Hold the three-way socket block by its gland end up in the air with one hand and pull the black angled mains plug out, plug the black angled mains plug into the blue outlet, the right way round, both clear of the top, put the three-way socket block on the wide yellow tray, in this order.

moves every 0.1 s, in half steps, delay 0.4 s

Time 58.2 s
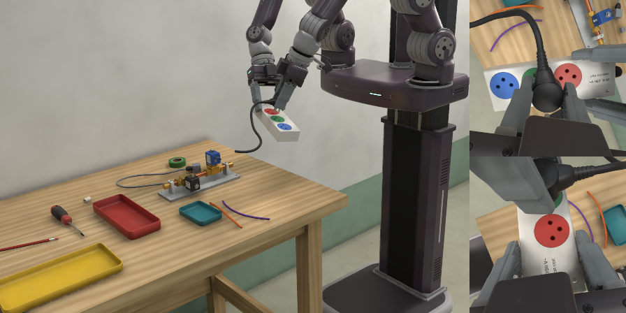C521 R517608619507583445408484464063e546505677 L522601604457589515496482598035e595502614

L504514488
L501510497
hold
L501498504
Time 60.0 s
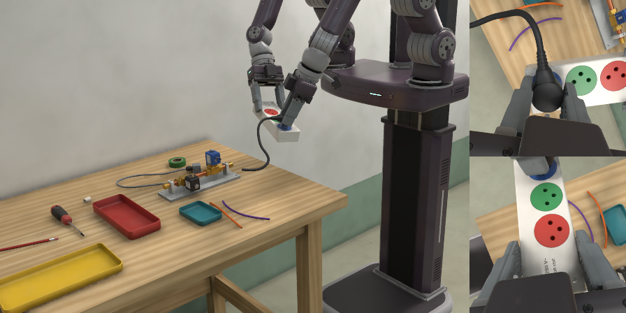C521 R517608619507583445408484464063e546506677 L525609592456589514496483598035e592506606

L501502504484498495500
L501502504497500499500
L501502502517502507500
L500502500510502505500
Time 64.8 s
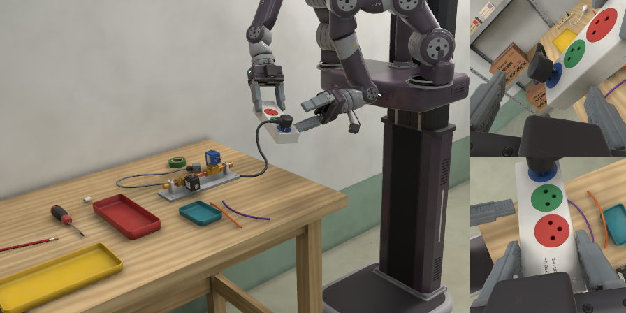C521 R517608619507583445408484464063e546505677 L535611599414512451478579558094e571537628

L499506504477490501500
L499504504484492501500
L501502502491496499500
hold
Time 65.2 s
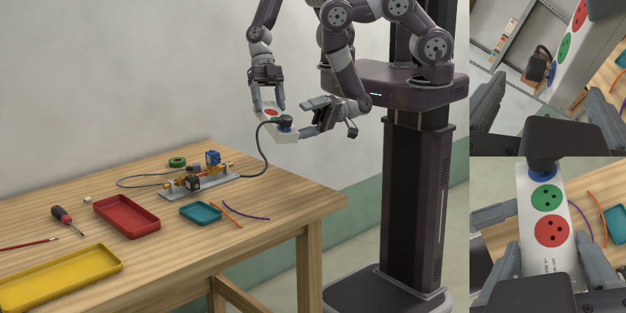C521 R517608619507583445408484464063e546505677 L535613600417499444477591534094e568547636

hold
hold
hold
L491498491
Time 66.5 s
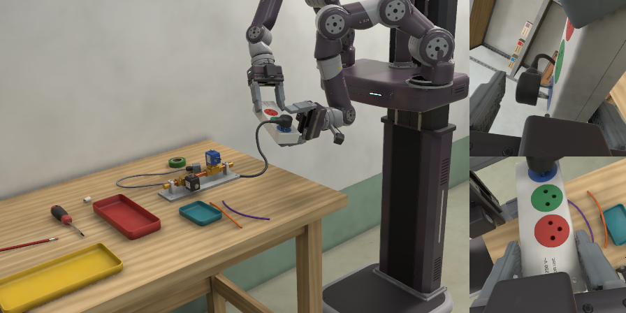C521 R517608619507583445408484464063e546505677 L523614593421492440475595520094e565550629

L500500500501500502460
L500500500500500500460
L500500500497500497460
L500502500495500497460
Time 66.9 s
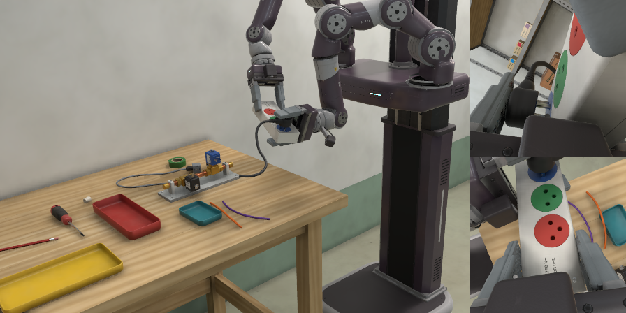C521 R517608618507583444408484465063e546505677 L517613588421492440475595520068e564550624

L502502499504500501500
L502502499511502503500
L502498499509502501500
L502496499502500499500
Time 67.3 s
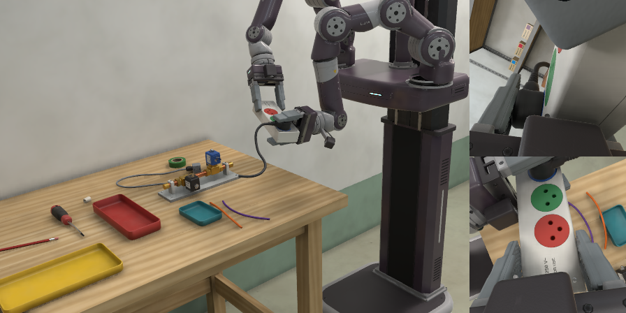C521 R517608618507583444408484465063e546506677 L517614589421491440475595518062e564551624

hold
hold
hold
hold
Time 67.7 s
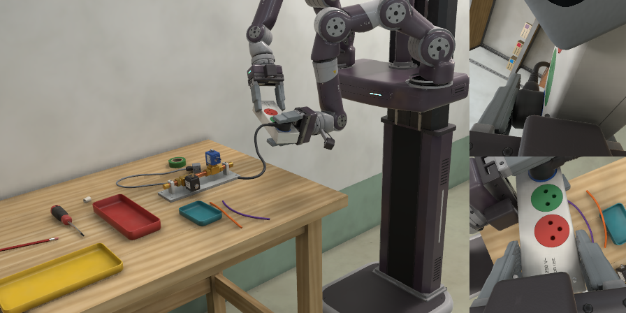C521 R517608618506583445408484465063e546505677 L517615589420491440475595520062e564551624

hold
hold
hold
hold
hold
hold
hold
hold
hold
hold
hold
hold
hold
hold
hold
hold
L502498499
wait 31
L502498499500500500500
hold
hold
hold
hold
hold
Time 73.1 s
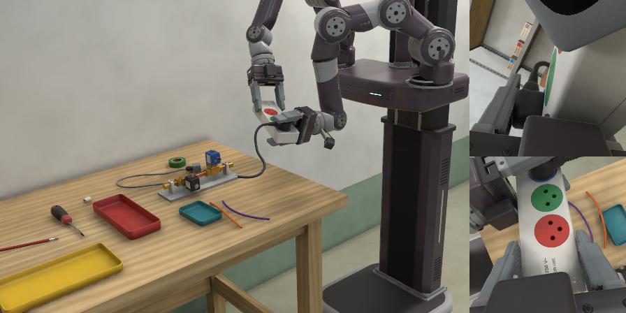C521 R517608618506583445408484465063e546505677 L517615589421491440475595519062e564551624

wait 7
L502498499502500499516
hold
hold
L502498499500500500500
L510498505500500500512
L527500518
L547502535
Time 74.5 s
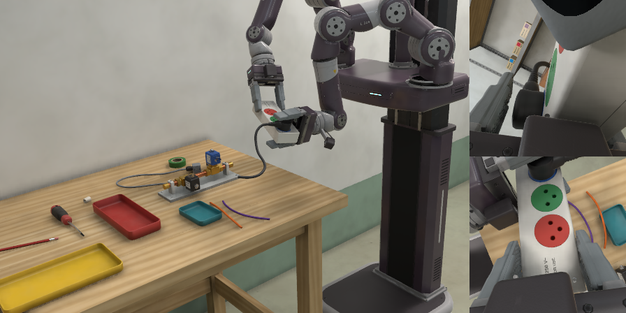C521 R517608618506583445408484465063e546505677 L517615589421492440475595520078e564551624

L565504548
R499498496498502501500 L572506546
R491506486496508499500 L565510525
R480514473492516496500 L551512502
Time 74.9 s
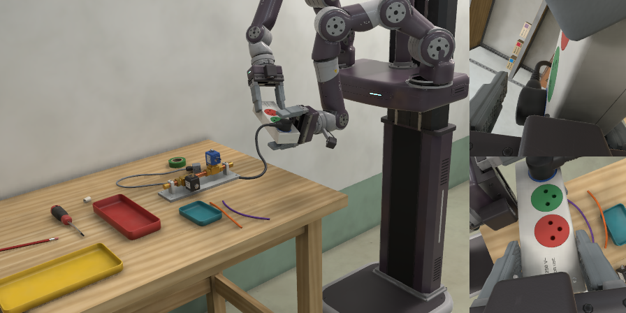C521 R517609619507583445408484464063e546505677 L519615590420492440475595520090e564551626

R470520460490524495500 L535512484
R465526453488528496500 L521508480
R462530449488530496500 L509502491
R460528448487532494500
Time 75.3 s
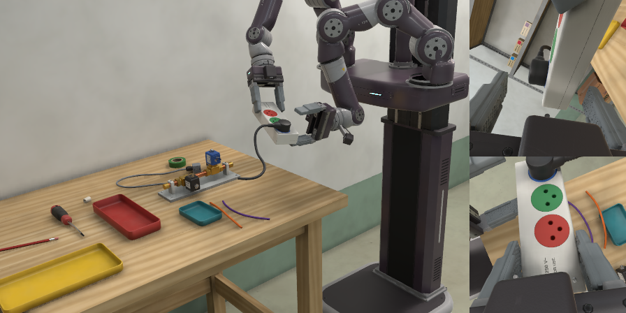C521 R516609617506583444407484467063e545506676 L533617599420492440475595520090e566554636

R458528449485532494500
R458530449485532494500
R458530449485534494500
R460530448486532496500
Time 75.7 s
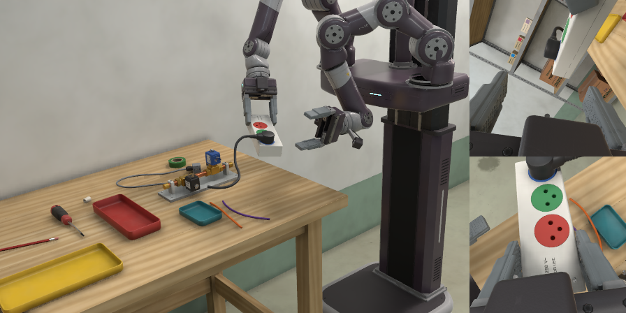C521 R508616607497578438402486487063e540514670 L538619596421492440475595520090e566558633

R461528452488530496500
R465524457488528496500
R471520463489524497500
R476514472491518497500
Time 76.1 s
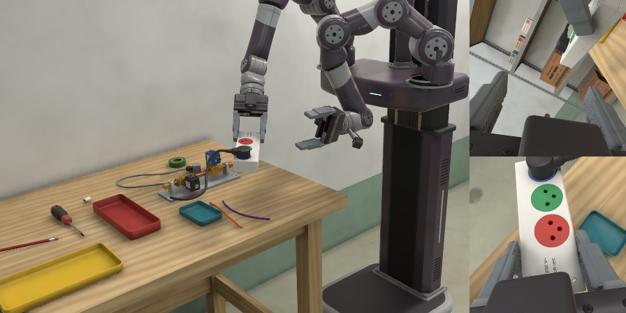C521 R498623595485573433401492513063e535525662 L538619596421492440475595520090e566558633

R483508480493514498500
R489504487496510499500
hold
hold
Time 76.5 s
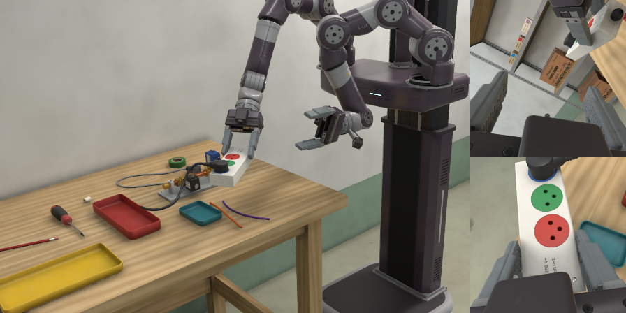C521 R490630586473568432406497534063e534535655 L538619596421492440475595520090e566558634

hold
hold
hold
hold
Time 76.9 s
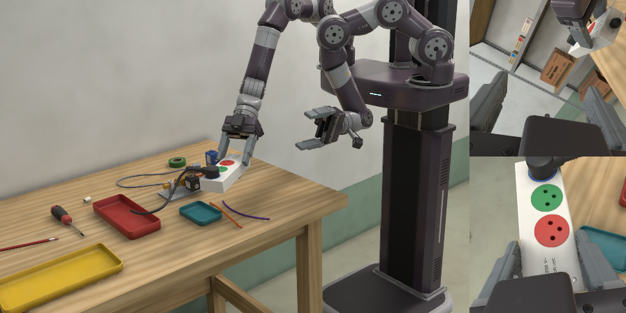C521 R487632582470567432409500541063e533538653 L538619596421492440475595520090e566558634

R500494500
hold
hold
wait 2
B501502499
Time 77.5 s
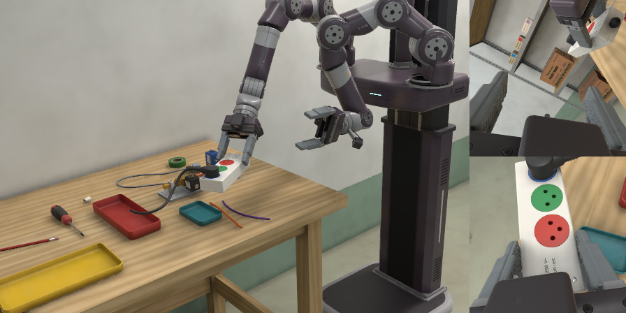C521 R487632582470567432409500541063e533538653 L538619596421492440475595520090e566558633

B502508497
L504500499 B505516494
B507524490
B510532487
B512539484
B515546482
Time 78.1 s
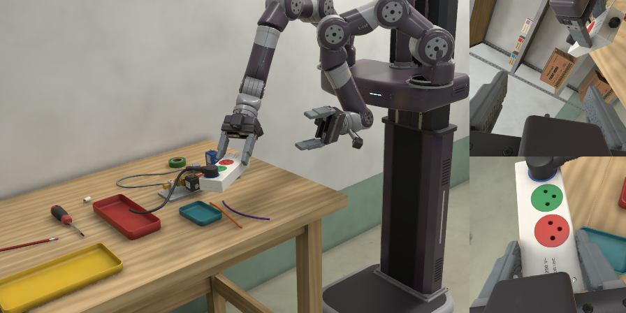C521 R487632582469567432409500541063e534538652 L538619595420492440475595520090e566558632

B517552480
B518556477
B519560475
B520563475
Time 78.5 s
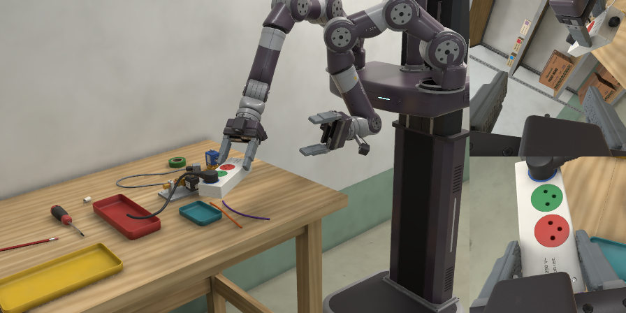C521 R488632572466567434411500545063e537538642 L539619583418492444476595521090e568558620

B521565474
B522566474
B521566474
B521564474
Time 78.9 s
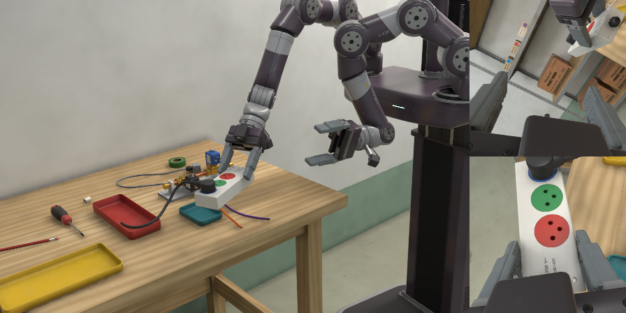C521 R488632556462567436414500551063e542538623 L540619563414492450478595523090e572558600

B520562475
B519558477
B517553478
B515548480
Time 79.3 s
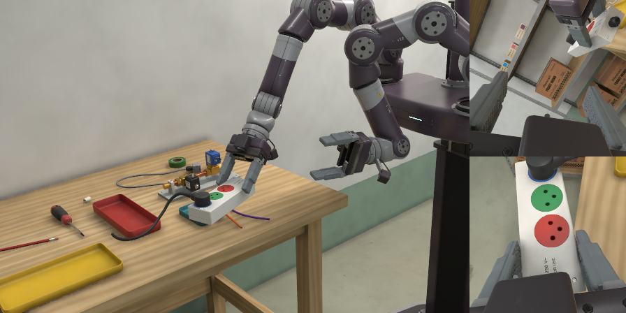C521 R487632537457567440419500558063e546538600 L540619540410492457480595525090e574558575

B513542483
B511535486
B509528489
B506520493
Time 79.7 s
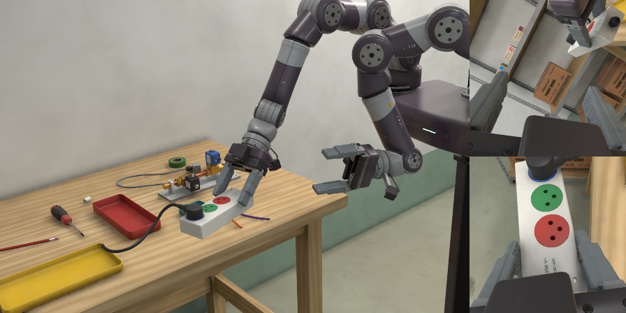C521 R485632521453567443423500564063e548538580 L537619521407492463481595526090e574558552

B503511496
B502503498
R502494506 B507500497
B516501495
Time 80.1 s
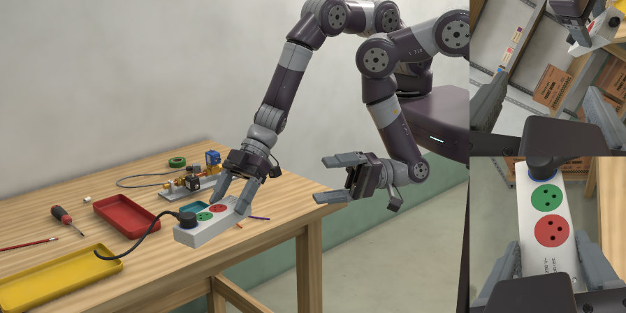C521 R483632512450567445426500567063e549538567 L536619509406492467482595527090e574558538

B525502491
B534502488
B542503486
B548503483
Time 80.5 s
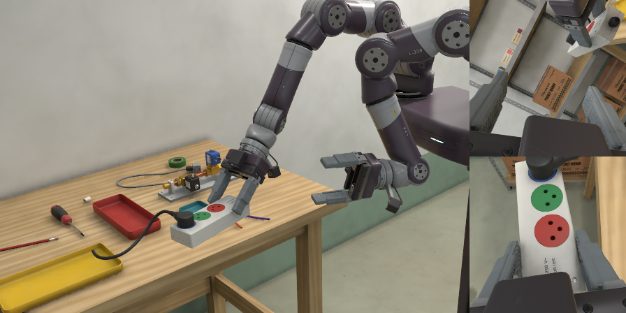C521 R482631512449567445426500568063e548538565 L534618509406491468482595527090e572558536

L501498502 B553503481
B557504480
B560504479
B562504478
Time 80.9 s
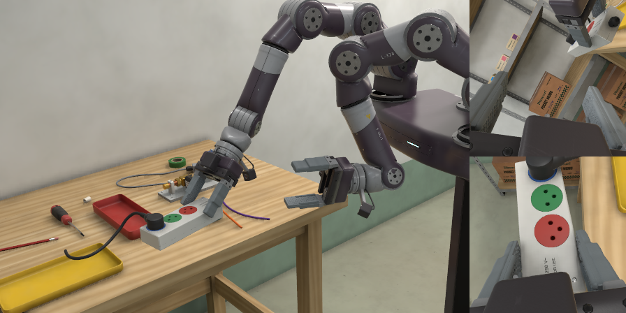C521 R464632512448567447429500570063e535538563 L516619507404492472484595527090e558558533

B562504478
B560504479
B557503480
B552503482
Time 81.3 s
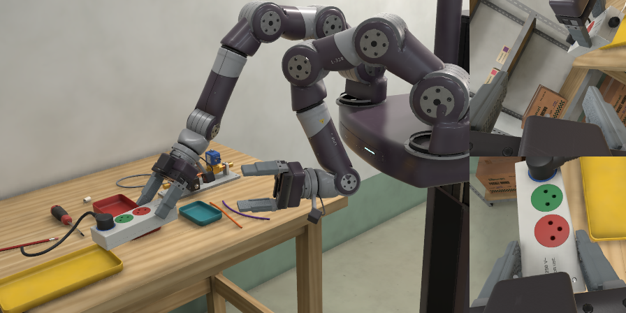C521 R437632515444567451433500575063e512538561 L489619506403492478486595528090e533558529

B546503484
R504494501499500503500 B539503486
B531502489
B522502492
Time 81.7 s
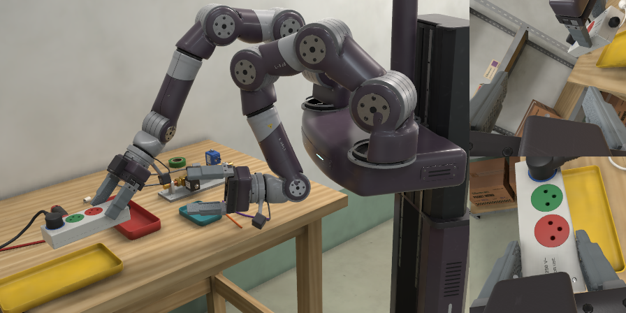C521 R410632519442567454438500579063e487538560 L461619507402492484487595529090e507558528

B513501495
hold
hold
hold
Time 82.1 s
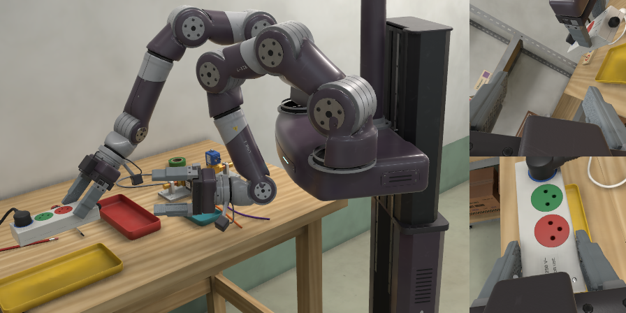C521 R394632522440567456441500581063e471538561 L444619509401492488489595530090e489558528

hold
hold
R497516499500500500500
R499534496
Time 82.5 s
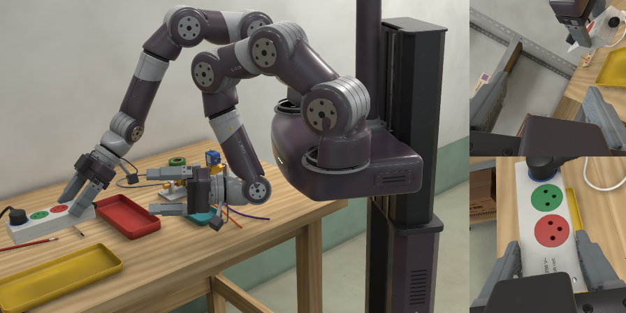C521 R392631523439566457442500581063e468538561 L443619509401492488489595530090e486558528

R498554494500500500500
R496568493
R493578492500498500500
R493578492
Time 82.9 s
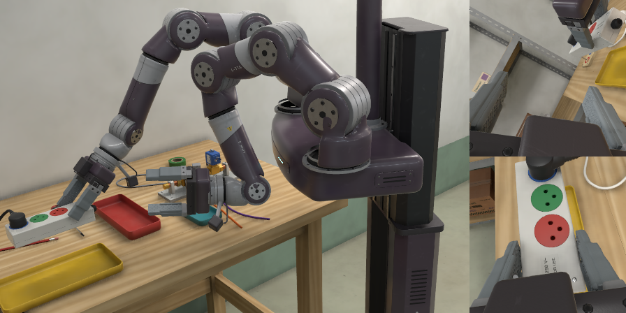C521 R392635523440567457442500581063e467540561 L442619509401492488489595530090e486558528

R496574495
R499568496
R501556497
R502542499
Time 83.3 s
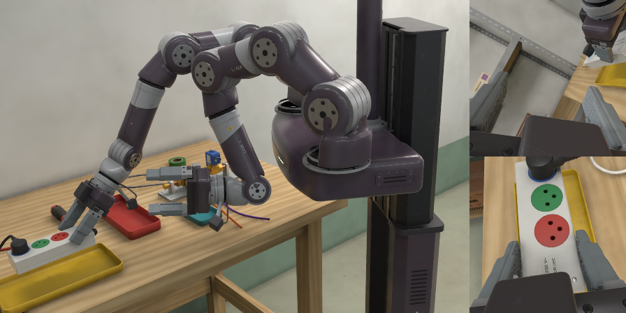C521 R390651521441568457441500581063e463553559 L443619509401492488489595530090e486558528

R504526499
R504514501
R505510503503500497500
hold
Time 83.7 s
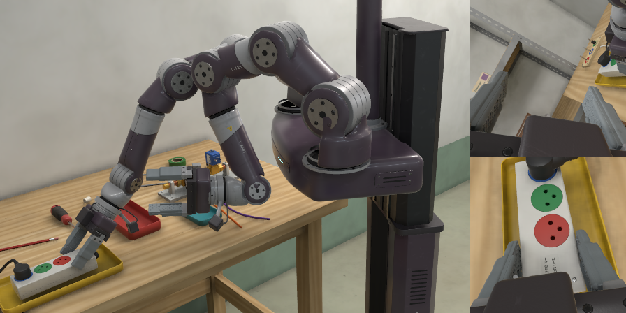C521 R389665520441568457441500581063e461568558 L443619509401492488489595530090e486558528

hold
R505510503503500497520
hold
hold
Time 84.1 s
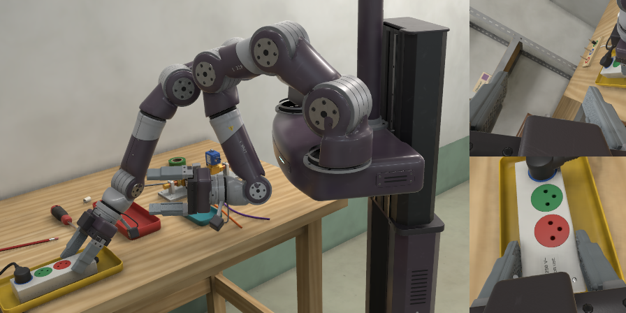C521 R388667520440566456441500581063e461572558 L443619509401492488489595530090e486558528

hold
R506494500502500499510
R509484501
R513470506
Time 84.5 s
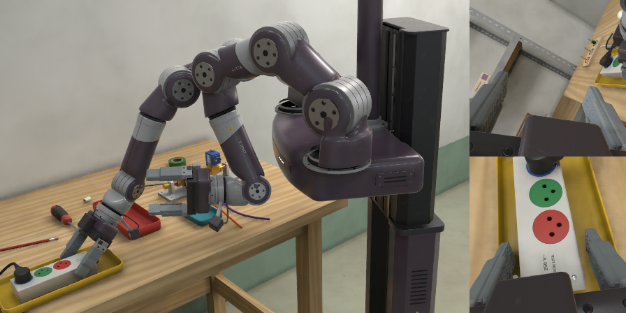C521 R389668521440567456441500581083e461572558 L443619509401492488489595530090e486558527

R518454511
R522440514503500497500
R525432517506500492500
R527428518507500489500
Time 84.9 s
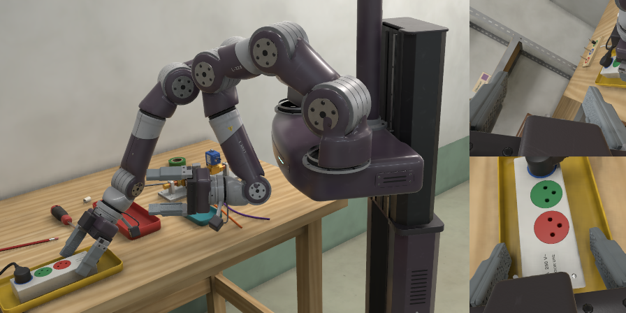C521 R389666521441568457441500581093e461571558 L443619509401492488489595530090e486558528

R525434517509500489500
R520446515507500489500
R516458509506500492500
R513470506504498494500
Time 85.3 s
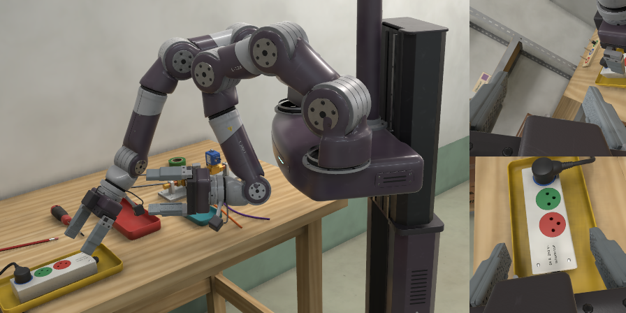C521 R394653524443571459441500581093e463556559 L443619509401492488489595530090e486558528

R508484504
R503494503501500497500
hold
hold
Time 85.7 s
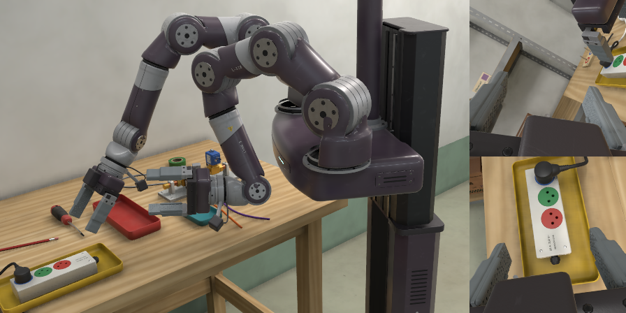C521 R398642527447576462441500581093e466542561 L443619509401492488489595530090e486558528

hold
R504498499
hold
hold
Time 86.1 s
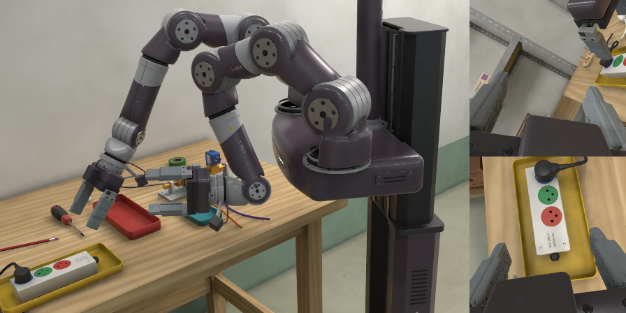C521 R398641528449577463441500581093e466540561 L443619509401492488489595530090e486558528

hold
hold
R502498499
hold
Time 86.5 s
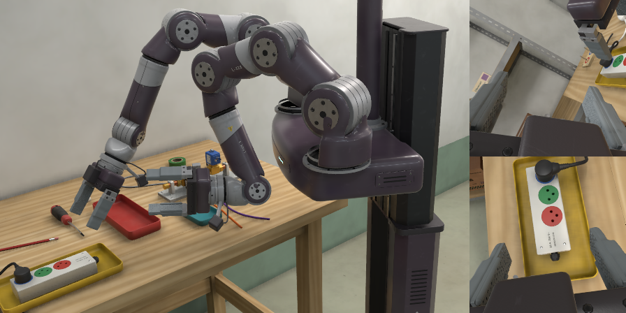C521 R398641528449577463441500581093e466540561 L443619509401492488489595530090e486558528

hold
hold
hold
hold
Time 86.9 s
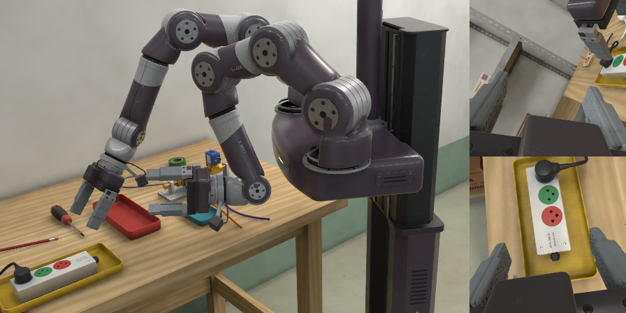C521 R398641528449577463441500581093e466540561 L443619509401492488489595530090e486558528

done
